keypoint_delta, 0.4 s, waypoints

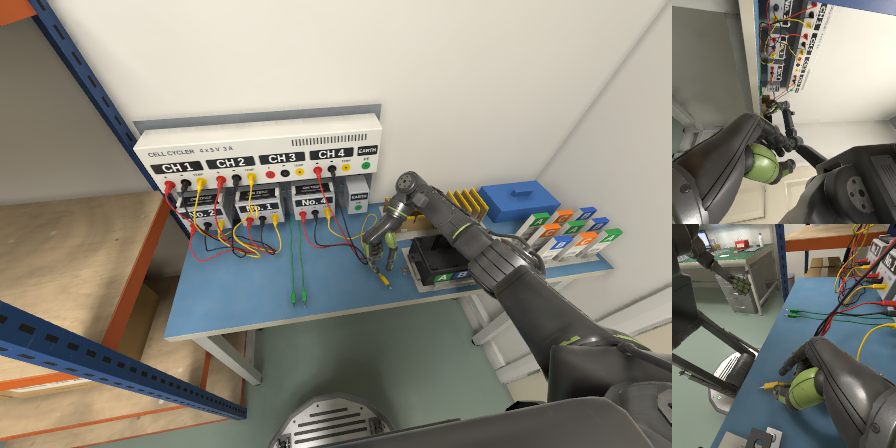R 121 574 354, 15 76 -63, -99 8 -14, 6, tips 14 32 124, 16 63 126, 7 44 75, -10 40 66, -22 39 60. L -218 563 -60, 75 -66 5, -7 -15 -99, 10, tips 15 -34 125, 21 -59 126, 4 -59 126, -13 -60 122, -28 -62 109. Base. Head -9 49. Camera 610, 0 75 66, 100 0 0

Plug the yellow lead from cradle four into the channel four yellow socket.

R496503495507500504517499502t500500500i500500500m500500500r500500500l500500500 L501500500499501503499499494t500499500i500499500m500500500r500500500l500500500 B500501500
